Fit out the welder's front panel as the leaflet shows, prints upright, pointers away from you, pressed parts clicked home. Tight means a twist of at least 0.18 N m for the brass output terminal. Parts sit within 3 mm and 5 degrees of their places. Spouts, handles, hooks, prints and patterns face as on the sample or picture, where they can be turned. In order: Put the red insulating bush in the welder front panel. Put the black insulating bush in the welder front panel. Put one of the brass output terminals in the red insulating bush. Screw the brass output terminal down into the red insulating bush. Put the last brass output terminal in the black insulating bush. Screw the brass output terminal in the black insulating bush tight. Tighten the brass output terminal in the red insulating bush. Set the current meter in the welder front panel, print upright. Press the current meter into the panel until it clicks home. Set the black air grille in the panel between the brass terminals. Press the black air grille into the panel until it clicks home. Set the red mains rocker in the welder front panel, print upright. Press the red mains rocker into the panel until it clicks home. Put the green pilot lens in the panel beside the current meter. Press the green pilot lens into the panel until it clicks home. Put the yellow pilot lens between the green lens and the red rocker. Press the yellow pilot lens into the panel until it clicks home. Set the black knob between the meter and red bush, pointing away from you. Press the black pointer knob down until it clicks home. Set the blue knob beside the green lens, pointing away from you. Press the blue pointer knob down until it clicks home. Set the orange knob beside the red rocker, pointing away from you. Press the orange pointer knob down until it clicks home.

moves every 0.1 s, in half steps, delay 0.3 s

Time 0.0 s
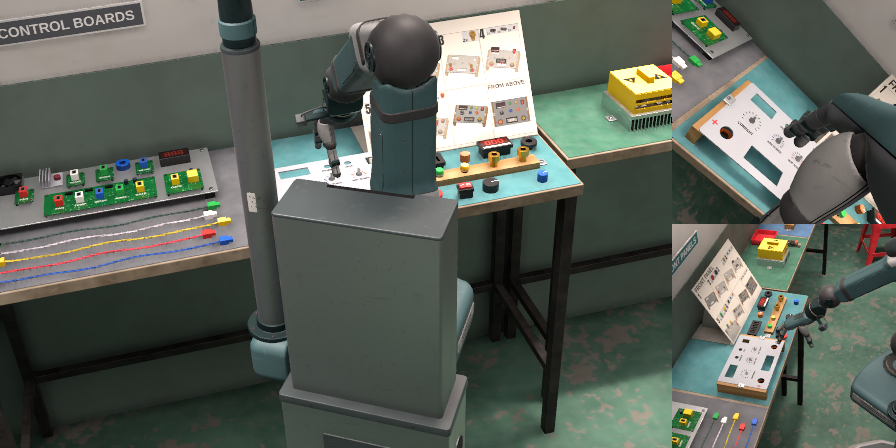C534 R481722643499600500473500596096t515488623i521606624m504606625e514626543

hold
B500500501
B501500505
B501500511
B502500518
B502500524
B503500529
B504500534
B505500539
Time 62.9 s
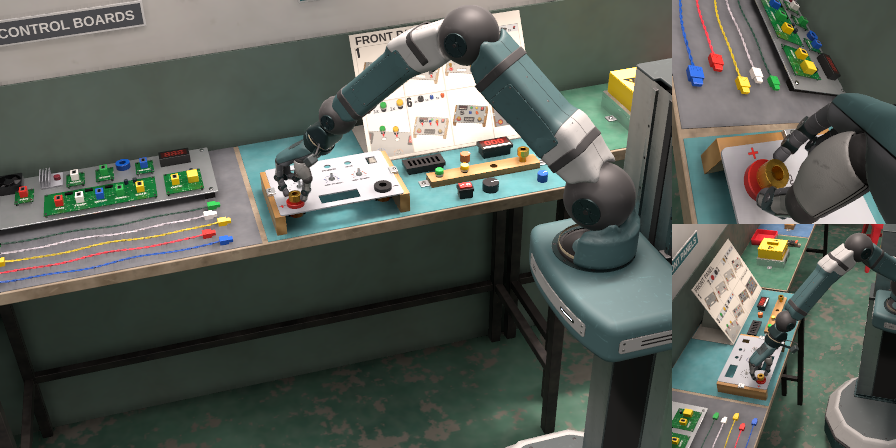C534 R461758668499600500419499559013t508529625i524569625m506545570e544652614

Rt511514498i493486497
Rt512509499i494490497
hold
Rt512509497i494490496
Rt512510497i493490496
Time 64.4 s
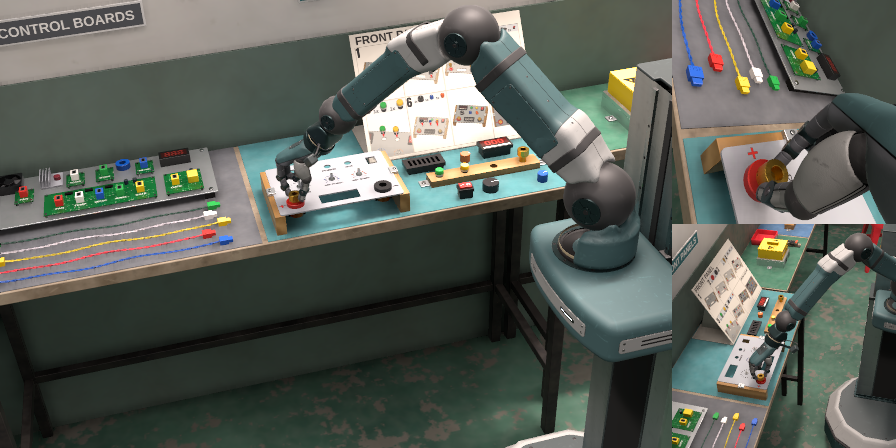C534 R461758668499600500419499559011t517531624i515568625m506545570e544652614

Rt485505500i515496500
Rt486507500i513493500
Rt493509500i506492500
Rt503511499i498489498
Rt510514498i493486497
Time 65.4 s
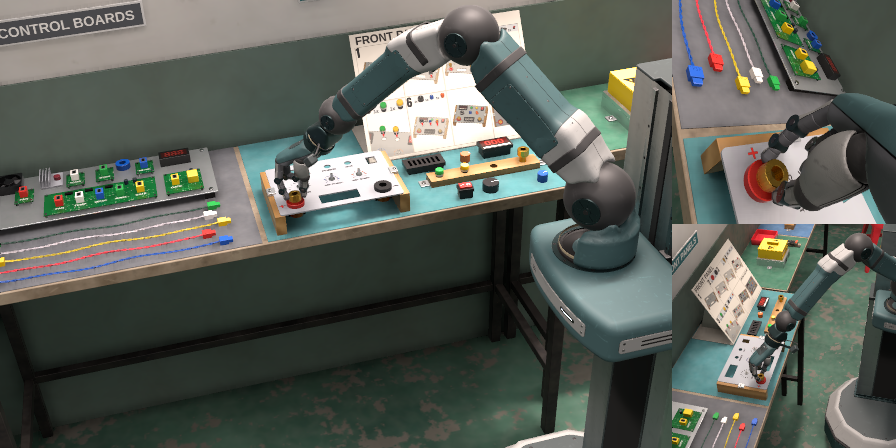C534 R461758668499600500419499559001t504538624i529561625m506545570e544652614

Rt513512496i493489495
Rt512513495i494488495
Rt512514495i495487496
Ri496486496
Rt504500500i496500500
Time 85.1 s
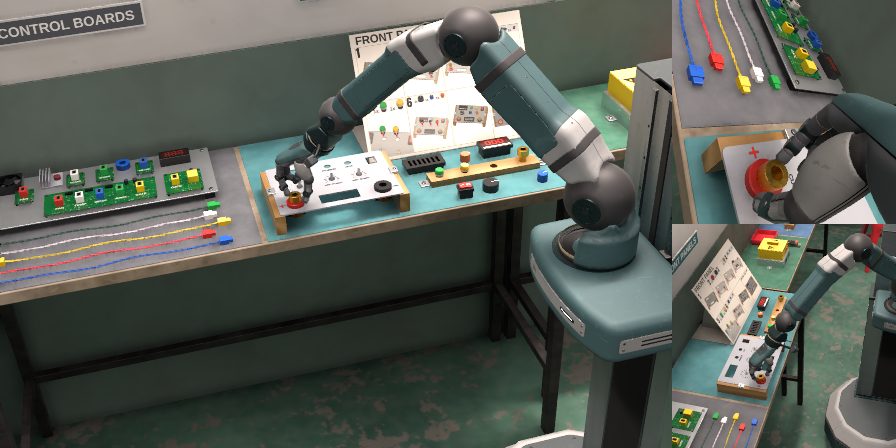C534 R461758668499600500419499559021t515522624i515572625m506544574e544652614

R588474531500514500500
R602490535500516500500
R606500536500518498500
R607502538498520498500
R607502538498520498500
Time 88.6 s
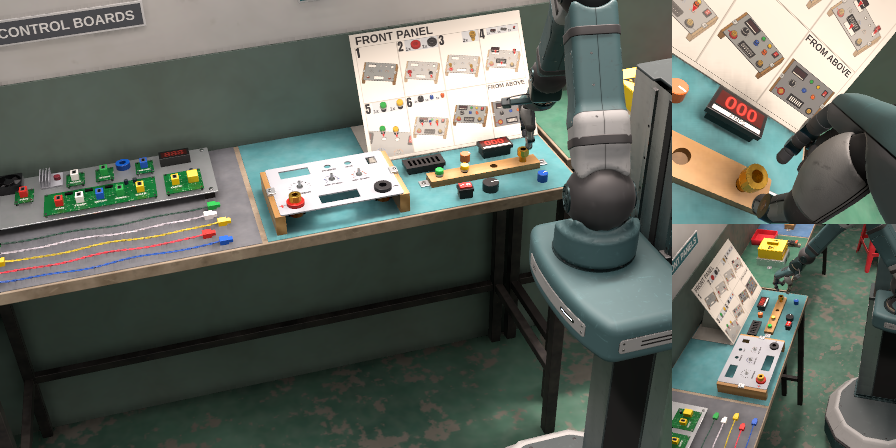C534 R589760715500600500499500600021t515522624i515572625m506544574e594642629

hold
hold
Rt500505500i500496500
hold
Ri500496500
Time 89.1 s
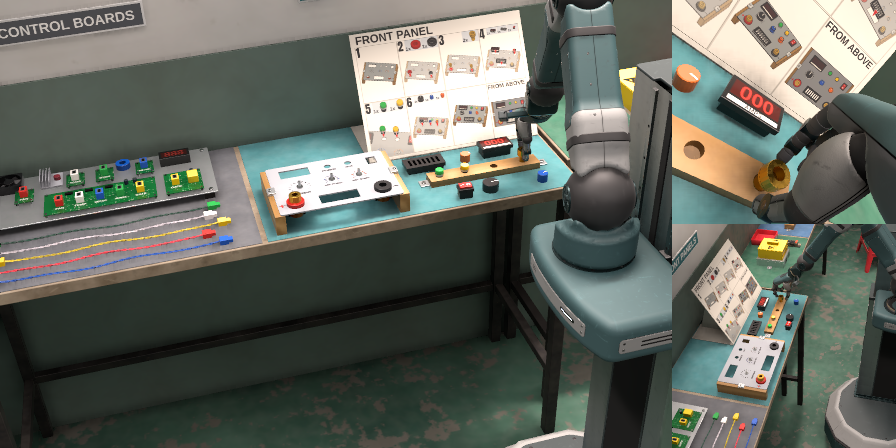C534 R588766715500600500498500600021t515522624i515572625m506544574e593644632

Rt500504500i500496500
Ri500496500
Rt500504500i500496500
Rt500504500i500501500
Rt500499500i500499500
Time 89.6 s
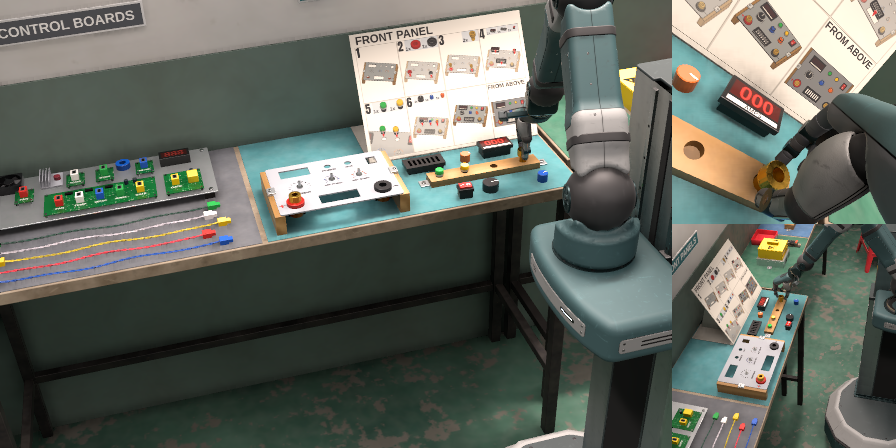C534 R588766715500600500498500600012t515528624i515567625m506544574e593644632

Rt500506498i501491498m500500499
Rt501513496i502482495m500500497
Rt502520493i503479493
Rm500500497
Rm500500497
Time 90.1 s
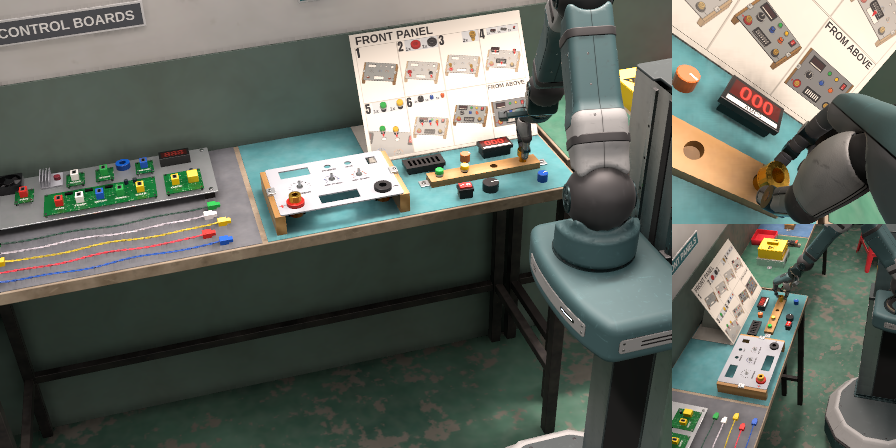C534 R588766715500600500498500600010t515530624i515565625m506544573e593644632

Rm500500497
Ri503480493m500500497
R500496498m500500497
R500486500
R500474500m500500497
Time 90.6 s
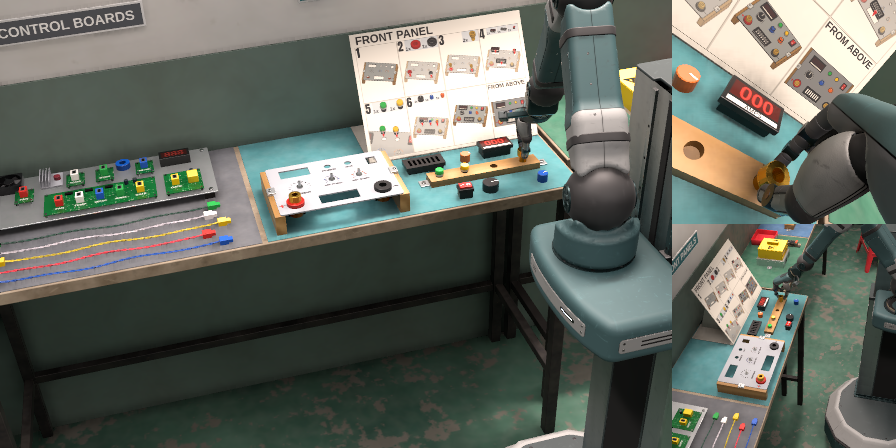C534 R588766715500600500498500600009t515531624i515565625m507544568e593644632

R496464497
R487460494500496500500
R462462484500492500500m500501498
R436466473500486500500
R415472464500482500500
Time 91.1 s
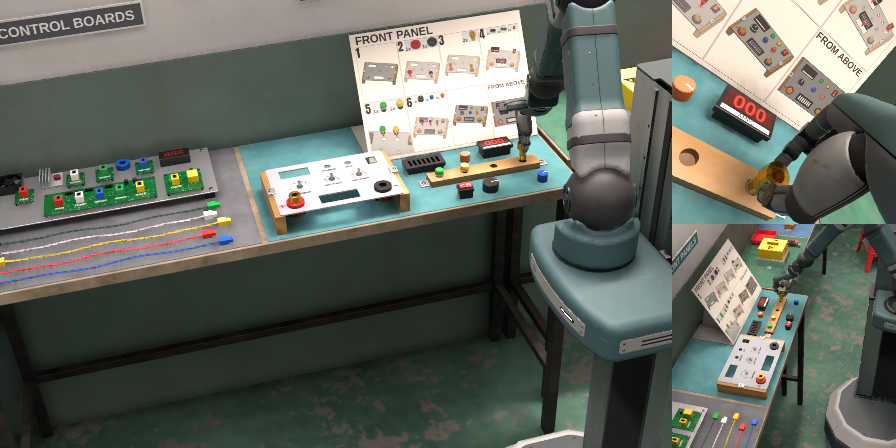C534 R586758714500600500496500600009t515531624i515565625m507544564e593641627

R404480458498478500500
R398484457498478500500
R396486456500476500500
R396486456500476500500
R396486456500476502500
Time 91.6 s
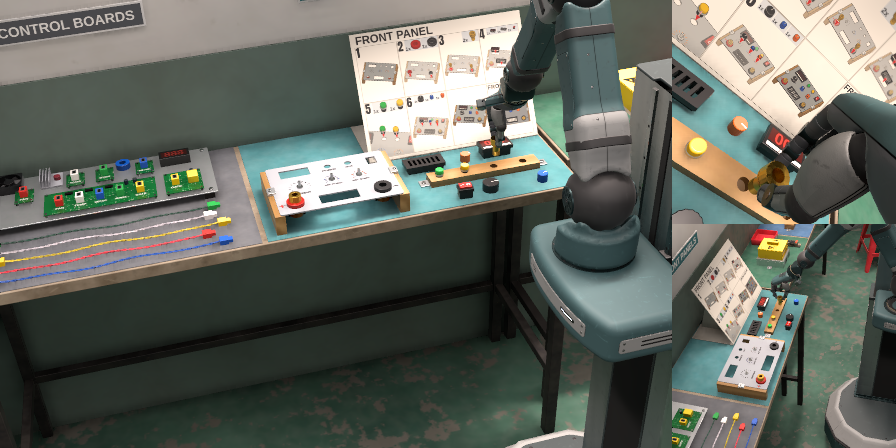C534 R566752705500600500481500598009t515531624i515565625m507545563e587636618

R394486456500476502500
R394486456500476502500
R394486456500476502500
R394486454500476500500
R394486454500476500500
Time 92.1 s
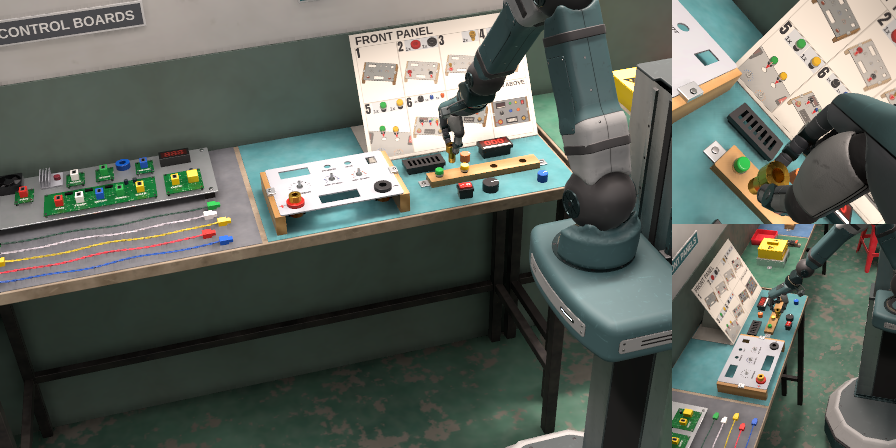C534 R540749694500600500460500592009t515531624i515565625m507545563e580634612

R396488454500476500500
R404498458500478502500
R415508464500482502500
R443518474500488502500
R470524487
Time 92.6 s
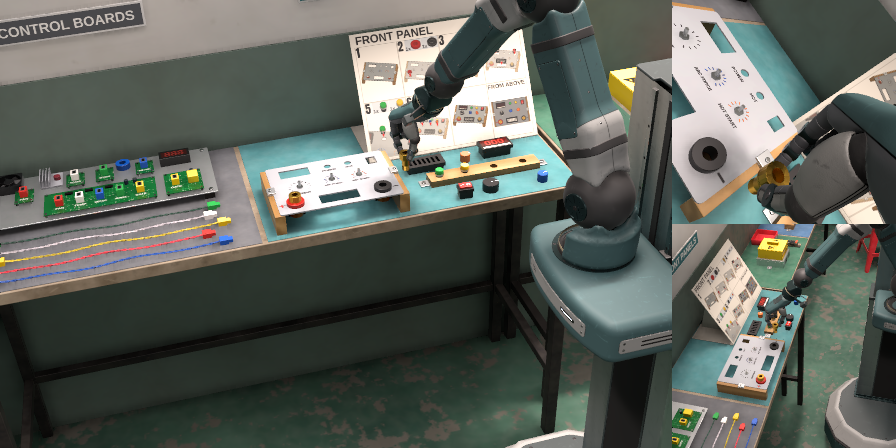C534 R513747682500600500440500580009t515531624i515565625m507545563e573634609

R489516494
R494506497
hold
hold
R500500500t501519494
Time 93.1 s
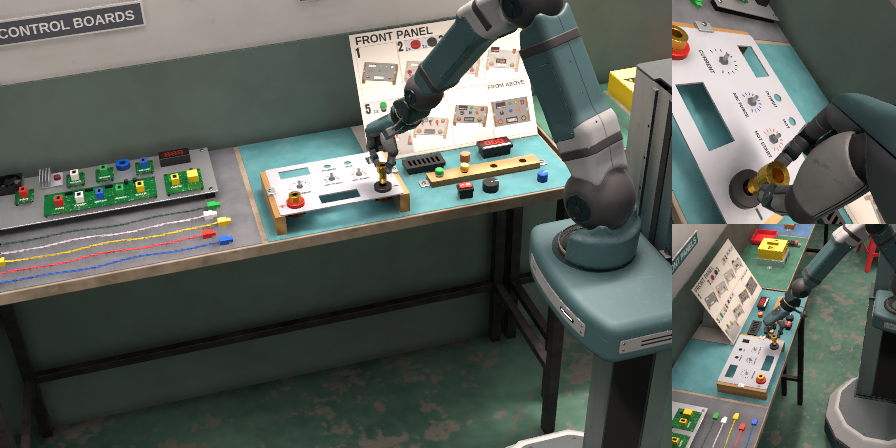C534 R507750680500600500437500578009t515531624i515565625m507545563e568636611

R500502500498500500500
R500504500498502500500
R500504500
R500504500
R500504500
R500506500
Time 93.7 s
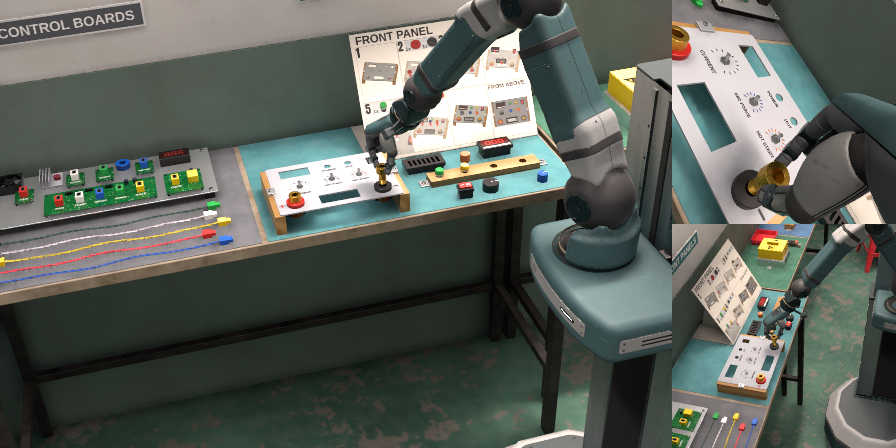C534 R507751680500600499438500578009t515531624i515565625m507545563e568637611

R500508500
R500508500
R500510500
R500510500
R502510500
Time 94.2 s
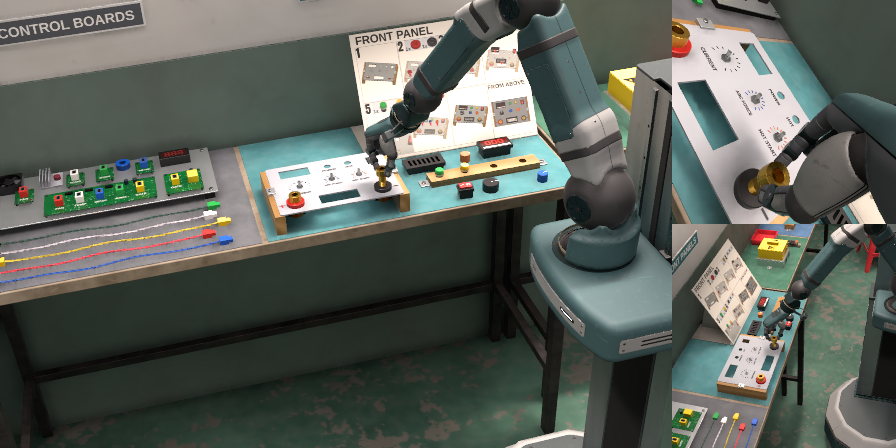C534 R507753680500600499438500578009t515531624i515565625m507545563e567637612

R500508500
R500508500
R500510500
R500510498
R500510498
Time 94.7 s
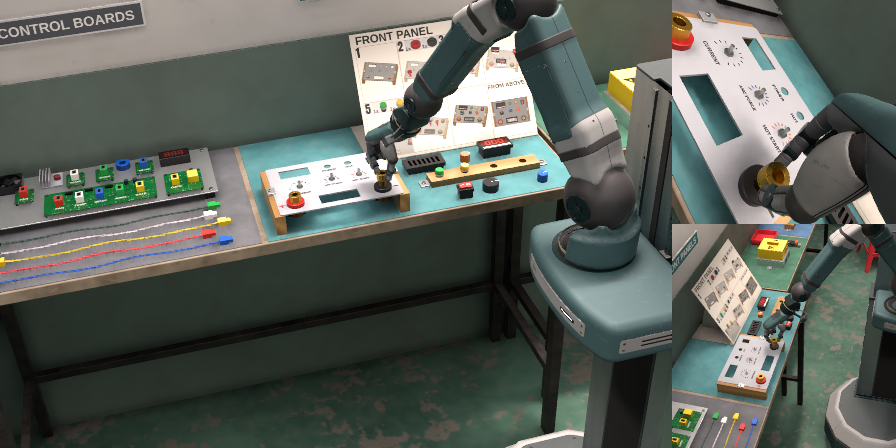C534 R507756680500600499438500578009t515531624i515565625m507545563e566638614

R500506500
hold
hold
hold
Rt501507498i501493498m500500501
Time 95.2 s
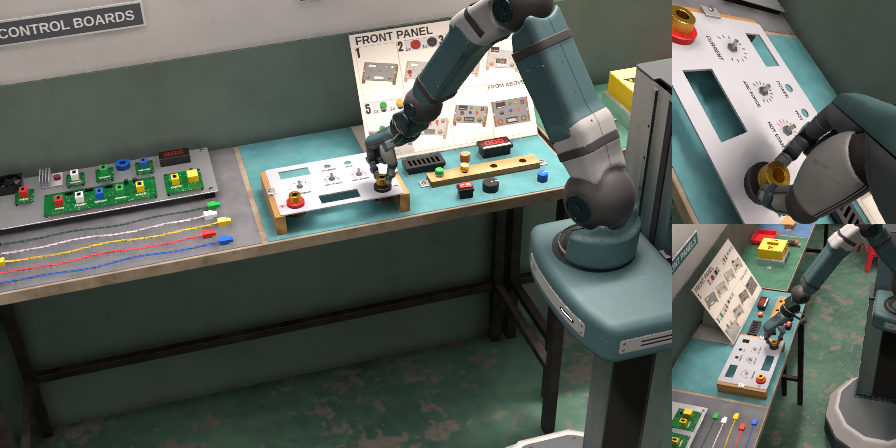C534 R507758680500600499438500578009t515531624i515565625m507545563e565639615

Rt500496500i500504500m500500502
Rt498495500i501504500m500500503
Rt493497500i507502500
Rt488502500i512498500m500500502
Rt486506500i513494500m500500502
Rt491508500i509493500
Rt499510500i502491499m500500502
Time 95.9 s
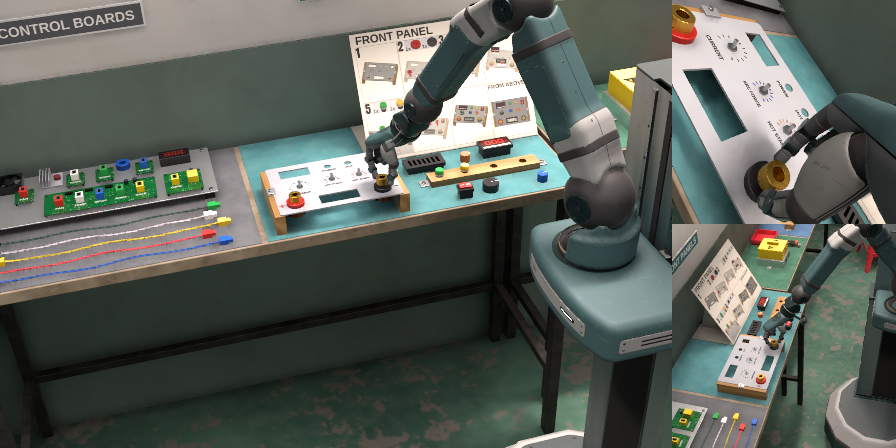C534 R507758680500600499438500578014t508527624i522568625m507545566e565639615

Rt507513499i495488497
Rt511514498i493486496
Rt512508499i494490497
hold
Rt512509498i494490496
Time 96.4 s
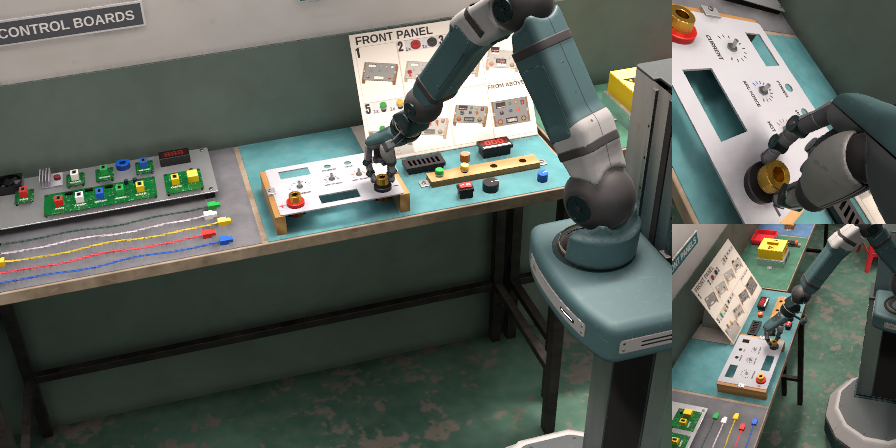C534 R507758680500600499438500578000t501537624i528560625m507545568e565639615

Rt512510497i494490496m500500501
Rt512511496i494489495
Rt512512495i494488495
Rt511513495i495487495
Rt510514495i496486495
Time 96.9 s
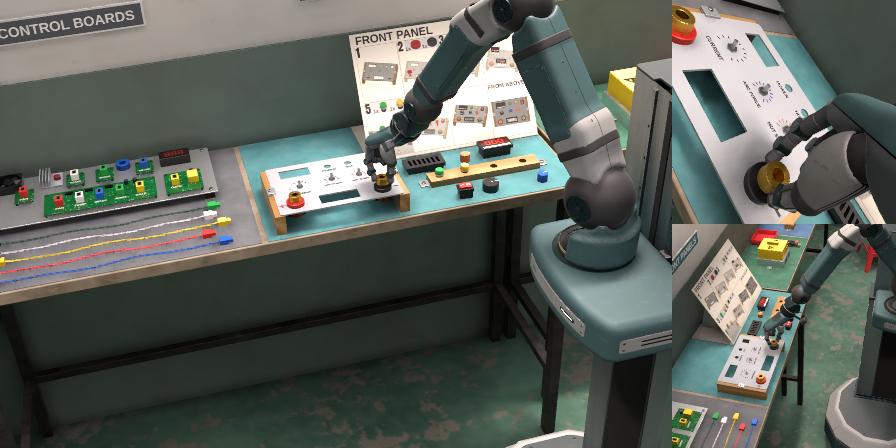C534 R507758680500600499438500578006t507533624i523563626m507545569e565639615

Rt509515495
Rt502499500i498501500
Rt501496500i500504500
Rt499496500i500504500
Rt496498500i505502500
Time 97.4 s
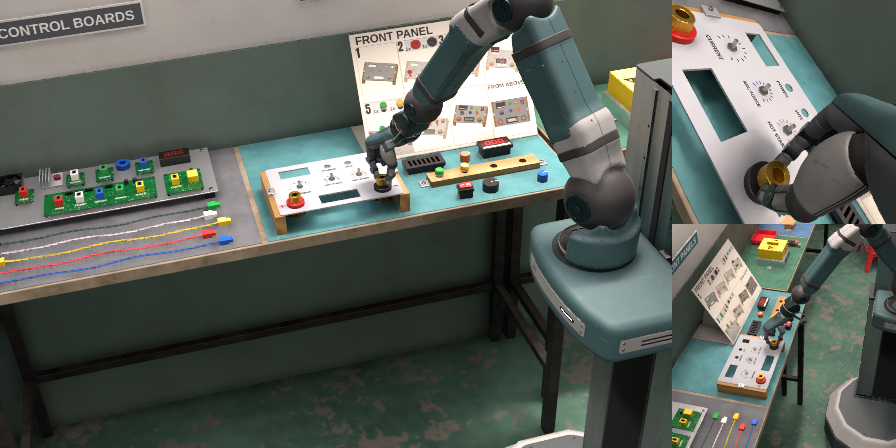C534 R507758680500600499438500578011t515530624i515567625m507545569e565639615

Rt490501500i510499500
Rt486505500i513495500
Rt487507500i511493500
Rt495509499i505492499
Rt505512499i498489498
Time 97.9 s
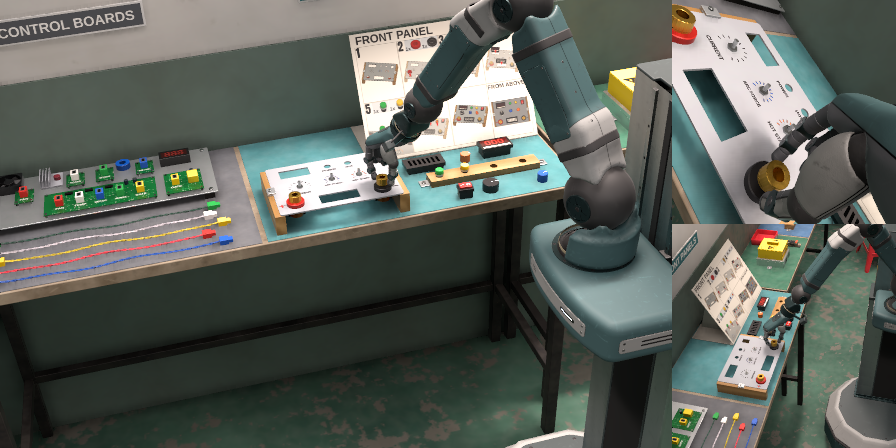C534 R507758680500600499438500578013t505528624i525568625m507545569e565639615

Rt510514497i493486496
Rt512509499i493489497
Rt512508499i494490497
Ri495490496
Rt512510497i495490495
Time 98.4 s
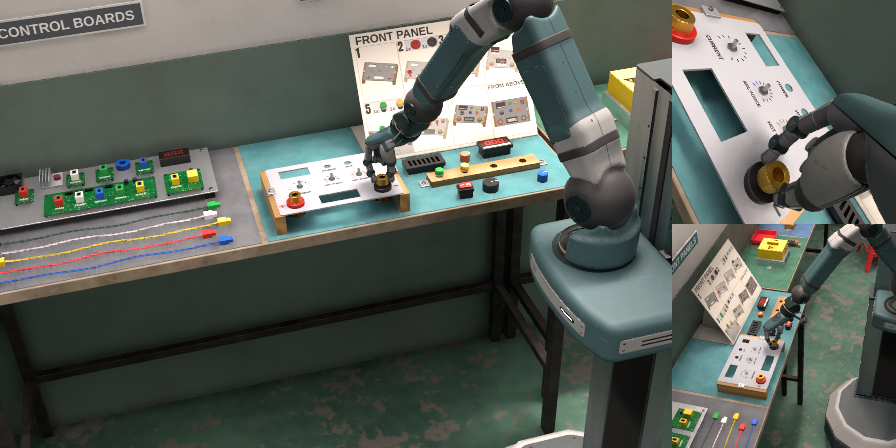C534 R507758680500600499438500578001t502537624i528560625m507545569e565639615

Rt512511496i494489495
Rt513511496i494489496
Rt512513496i495488496
Rt511514495i496487496
Ri497486496
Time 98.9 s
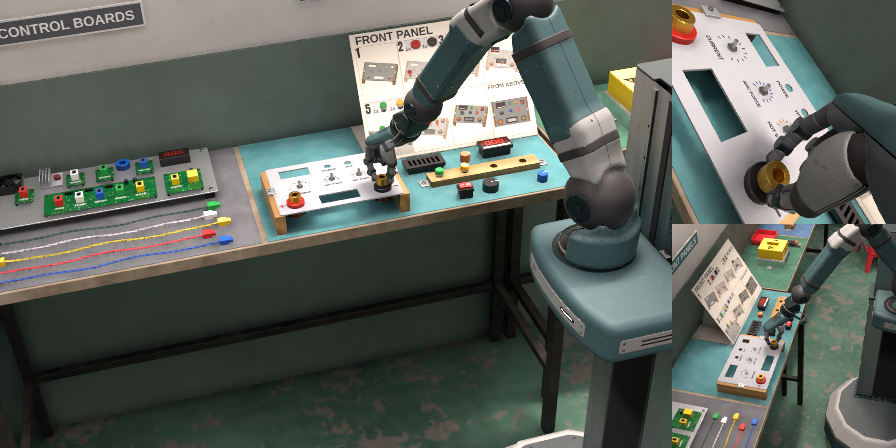C534 R507758680500600499438500578008t509532624i521564626m507545569e565639615

Rt503500499i496500499
Rt501497499i498502499
Rt501496499i500504499
Rt498497500i502503500
Rt492499500i508500500
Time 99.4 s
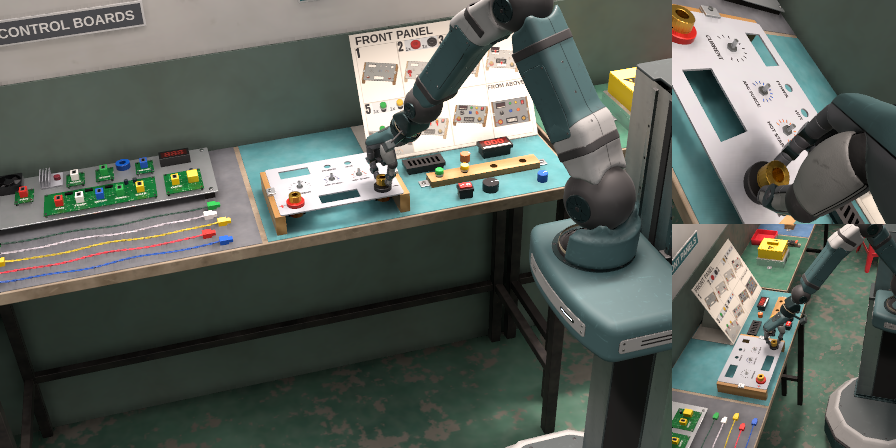C534 R507758680500600499438500578012t514529624i515567625m507545569e565639615

Rt487504500i513496500
R500500500t486507500i513493500
Rt492508500i507493500
Rt501510500i500491499
Rt509513498i495488497
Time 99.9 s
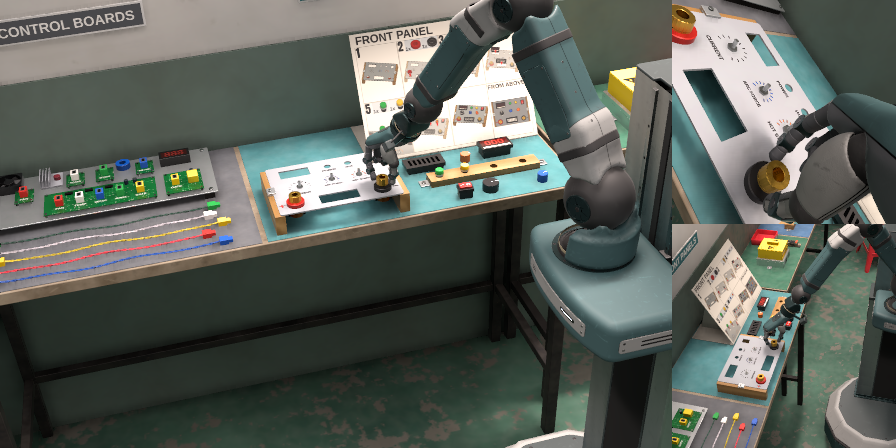C534 R507758680500600499438500578010t502530624i528566625m507545569e565639615

Rt511514498i493486496
Rt512508499i494490497
Rt512508499
Rt512509498i494490496
Rt512510497
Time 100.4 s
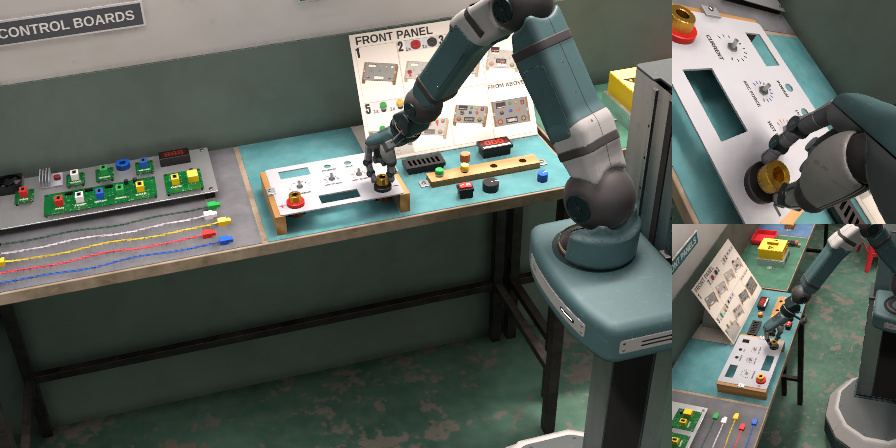C534 R507758680500600499438500578001t502536624i527560625m507545569e565639615

Rt512511496i494489495
Rt512512495i494488495
Rt512513495i495487495
Ri496486495
Rt508515495
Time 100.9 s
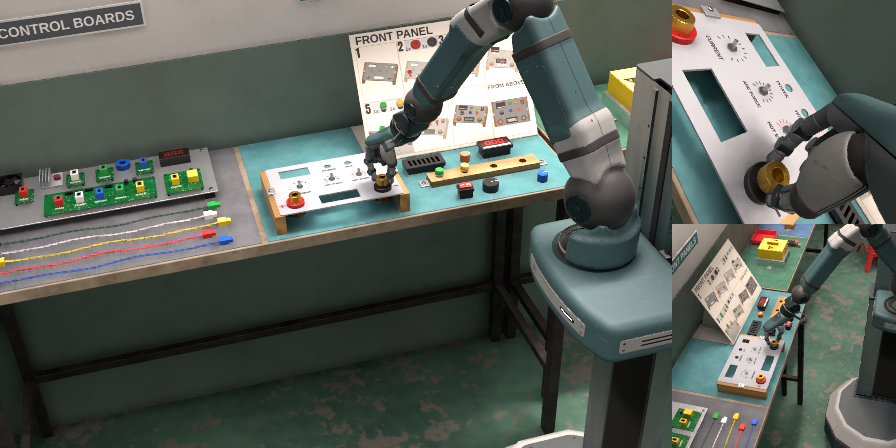C534 R507758680500600499438500578008t509532624i521564626m507545569e565639615

Rt502499500i498501500
Rt500496499i500504500
Rt499496500i501504500
Rt495498500i506502500
Rt489502500i511498500
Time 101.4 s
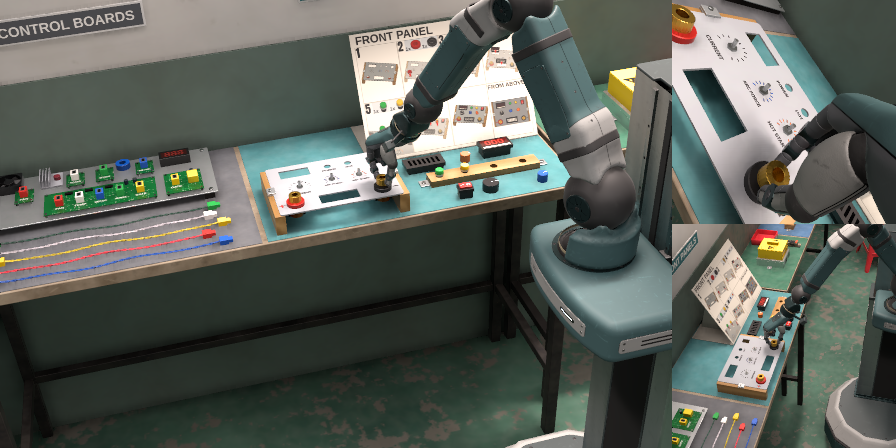C534 R507758680500600499438500578013t515528624i515568625m507545569e565639615

Rt486506500i513494500
Rt489508500i510492500
Rt497509499i503492499
Rt506512499i496489498
Rt511513498i493487496
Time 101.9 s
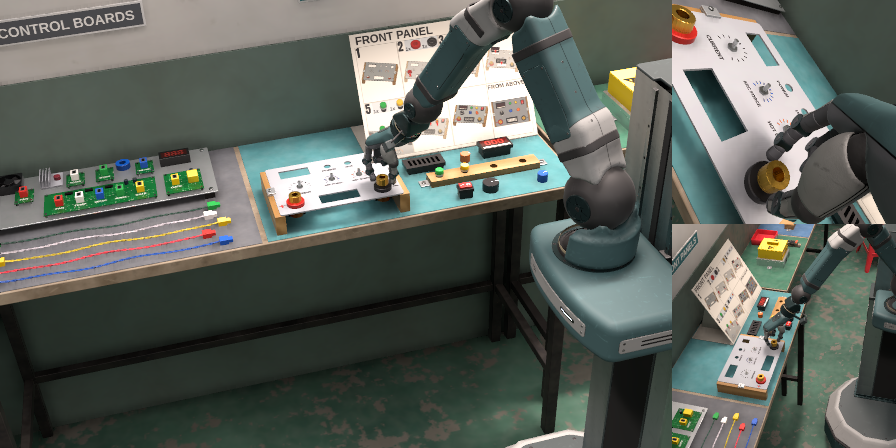C534 R507758680500600499438500578008t500532624i529564625m507545569e565639615

Rt512509499i494490497
Rt512508499
Rt512509498i495490496
Rt512510497i495489496
Rt512511496i494489495
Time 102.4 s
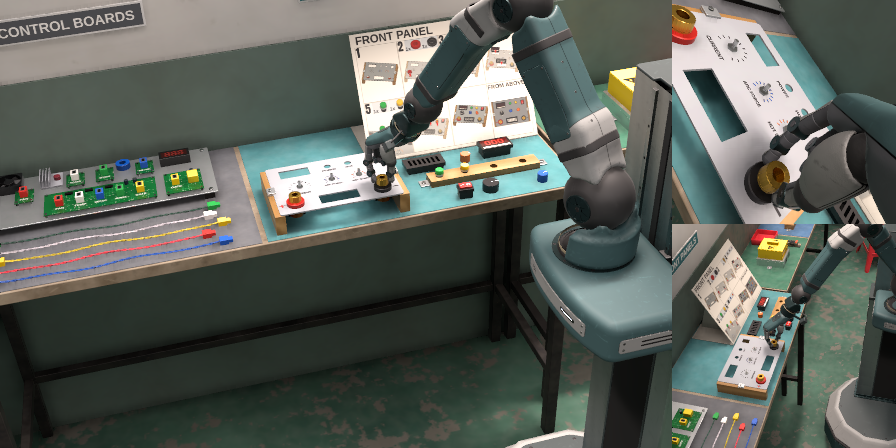C534 R507758680500600499438500578002t503535624i527561626m507545569e565639615

Rt512512496i494488495
Rt512513495i494487495
Rt511514495
Ri497486496
Rt503500500i498500500
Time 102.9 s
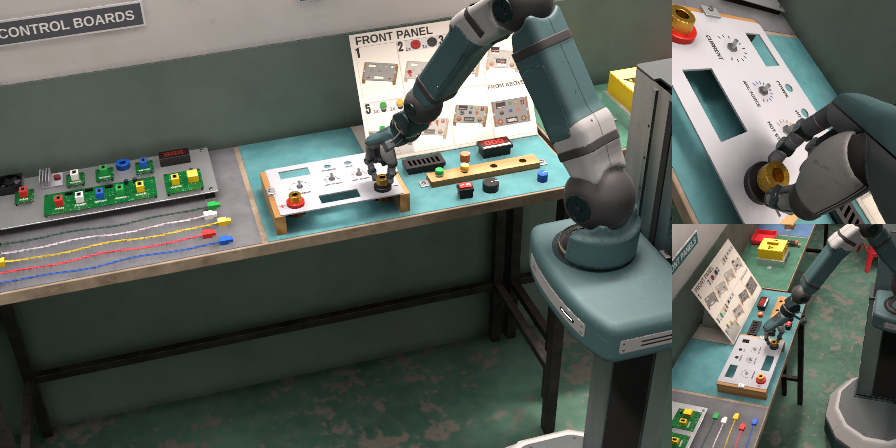C534 R507758680500600499438500578008t510532624i520565626m507545569e565639615

Rt501497500i499503500
Rt500496499i500504499
Rt497497499i503502499
Rt491500500i509500500
Rt486504500i513496500
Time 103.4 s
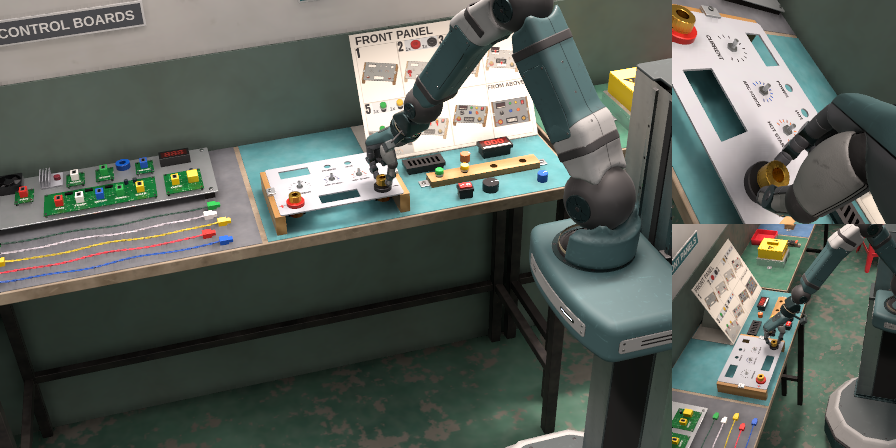C534 R507758680500600499438500578014t515528624i515569625m507545569e565639615

Rt487507500i513493500
Rt494508500i506492500
Rt503511499i498490498
Rt509514499i493487497
Rt510513498i493487496
